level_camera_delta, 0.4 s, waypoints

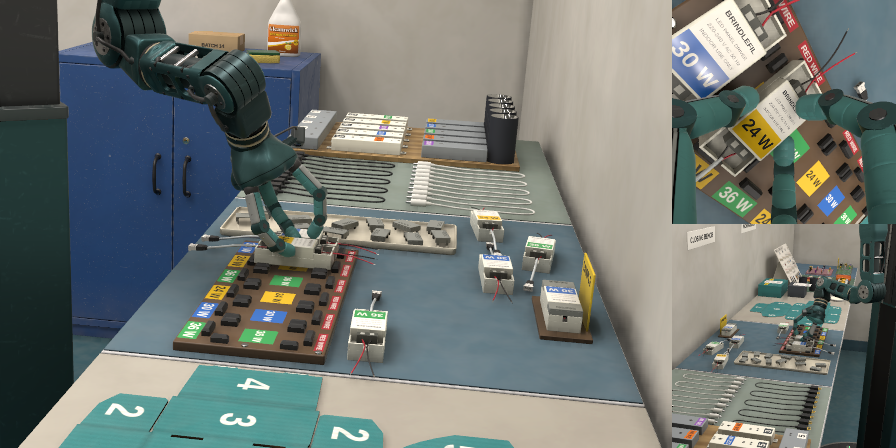R -29 406 1299, 50 86 -7, 32 -26 -91, 37, tips 0 -30 152, 17 10 148, -26 15 152. Base. Camera 462, 1 28 96, 100 -5 0

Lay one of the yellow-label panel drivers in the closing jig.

R500506500500500500485t500509497i500500500m511494496 B500500500
